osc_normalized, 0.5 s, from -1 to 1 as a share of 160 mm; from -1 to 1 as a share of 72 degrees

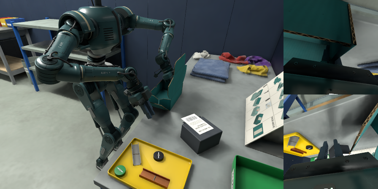R 486 -277 873, 55 -4 -84, 6 100 -1, 20. L 505 96 835, 56 -1 -83, 3 100 1, 9. Base. Camera 730 -848 1341, -39 77 -50, 89 45 0

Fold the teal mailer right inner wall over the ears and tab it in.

[-0.008, -0.003, 0.009, 0.000, 0.000, 0.000, 0.64, 0.000, 0.000, 0.000, 0.000, 0.000, 0.000, 1.00, 0.000, 0.000, 0.000]
